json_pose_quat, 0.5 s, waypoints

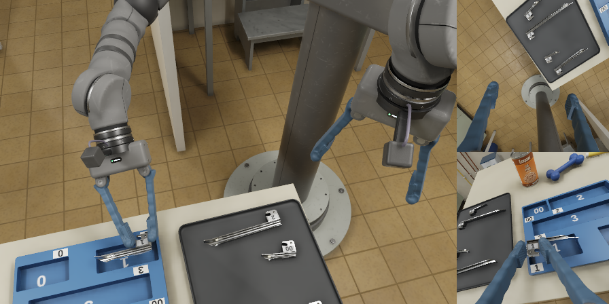R 681 0 67, 42 65 -64, 75 -64 -15, 24. L 458 262 257, 0 0 -100, 15 -99 0, 124. Camera 830 295 731, -47 -35 -81, -61 79 2
{"right": {"position": [0.681, 0.000, 0.067], "rotation": [0.240, -0.834, -0.349, -0.353], "gripper": 0.024}, "left": {"position": [0.458, 0.262, 0.257], "rotation": [0.000, 0.997, 0.073, 0.000], "gripper": 0.124}}

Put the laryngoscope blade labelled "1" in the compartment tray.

{"right": {"position": [0.680, 0.000, 0.040], "gripper": 0.014}}
